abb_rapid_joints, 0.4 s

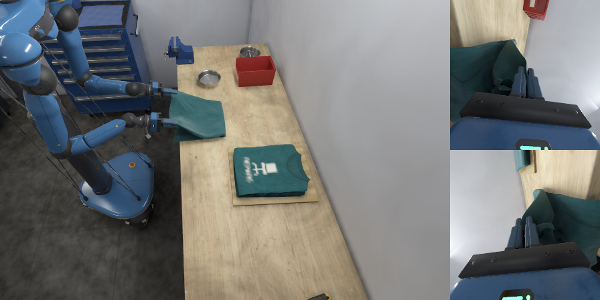R joints -23 -20 119 -49 -32 -40, 511 -131 1010, 98 -2 -21, -21 1 -98, 9. L joints -27 -18 117 -51 -33 -39, 516 100 1010, 98 -2 -21, 21 -1 98, 7. Torso joints 735. Base. Camera 603 -1023 1991, 11 57 -81, 99 -15 3
T_ROB_R: MoveAbsJ [-22.8,-19.9,118.8,-49.1,-32.0,-40.1], vmax, fine, tool0;
T_ROB_R: g_MoveTo 8.7;
T_ROB_L: MoveAbsJ [-27.1,-17.7,117.1,-50.9,-33.4,-38.6], vmax, fine, tool0;
T_ROB_L: g_MoveTo 7.5;
Set_torso [734.6];
Set_base [0.0,0.0,0.0];

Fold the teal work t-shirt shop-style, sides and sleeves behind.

T_ROB_R: MoveAbsJ [-25.6,-21.5,113.2,-69.6,-28.5,-18.7], vmax, fine, tool0;
T_ROB_R: g_MoveTo 8.8;
T_ROB_L: MoveAbsJ [-29.3,-19.4,111.8,-68.7,-29.5,-19.8], vmax, fine, tool0;
T_ROB_L: g_MoveTo 6.3;
Set_base [-0.2,0.0,0.0];
